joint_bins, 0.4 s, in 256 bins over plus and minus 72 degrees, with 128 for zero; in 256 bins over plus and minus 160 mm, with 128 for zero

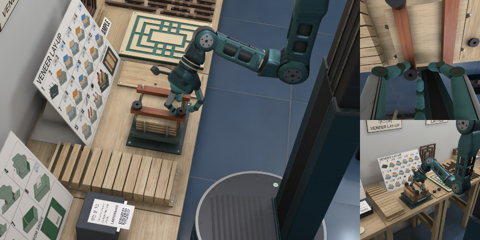R joints 10 -9 116 32 -82 129, 366 8 133, 0 0 -100, -73 -69 0, 46, tips 0 -33 153, 26 15 152, -26 15 152. Torso joints 828. Base. Camera 480 1251 1487, -6 -66 -75, -100 1 7

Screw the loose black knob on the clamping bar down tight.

140 133 123 143 92 82 73 128 130 128 128 128 128 128 128 128 128 128 128 128
